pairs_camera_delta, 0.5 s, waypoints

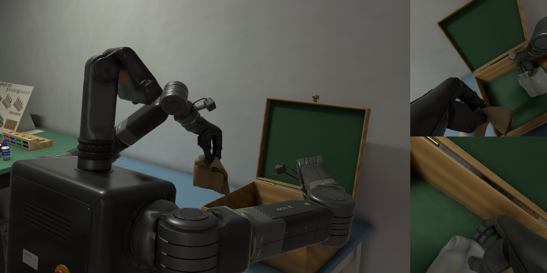R 298 279 1267, -21 97 11, 62 4 78, 33, tips 15 23 124, 24 71 125, 6 71 125, -10 40 66, -21 39 59. L 25 68 1234, 14 98 14, -63 20 -75, 0, tips 15 -35 125, 24 -50 126, 3 -50 125, -10 -42 56, -22 -42 51. Base. Camera 615, -1 -97 -25

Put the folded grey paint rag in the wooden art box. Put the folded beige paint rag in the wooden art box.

R: position x=+1 y=-6 z=+0 rotation rx=+1.2 ry=+0.2 rz=-0.9 grip=+10 thumb thumb_x=+0 thumb_y=-5 thumb_z=+0 index index_x=+0 index_y=+5 index_z=+0 middle middle_x=+0 middle_y=+5 middle_z=+0 ring ring_x=+0 ring_y=+0 ring_z=+0 little little_x=+1 little_y=+0 little_z=+0 | L: position x=+0 y=+0 z=+0 grip=-1 thumb thumb_x=+3 thumb_y=-26 thumb_z=-11 index index_x=-3 index_y=+13 index_z=-5 middle middle_x=+1 middle_y=+11 middle_z=-6 ring ring_x=+0 ring_y=+0 ring_z=+0 little little_x=+0 little_y=+0 little_z=+1 | base forward=+0 left=+0 turn_left=+0.0
